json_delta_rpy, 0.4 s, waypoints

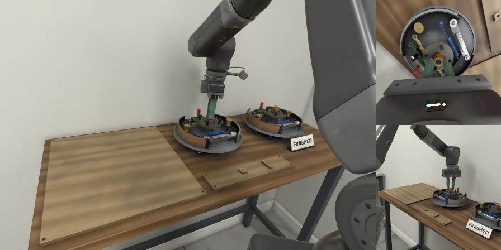R 562 240 101, 0 0 -100, -99 -15 0, 23. Base. Camera -142 242 386, 90 9 -43, 15 -99 9

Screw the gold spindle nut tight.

{"arm": {"position": {"x": 0.3, "y": -0.3, "z": 0.1}, "rotation": {"roll": 0.0, "pitch": 0.0, "yaw": 0.7}, "grip": 0.35}, "base": {"forward": 0.1, "left": -0.1, "turn_left": 0.0}}
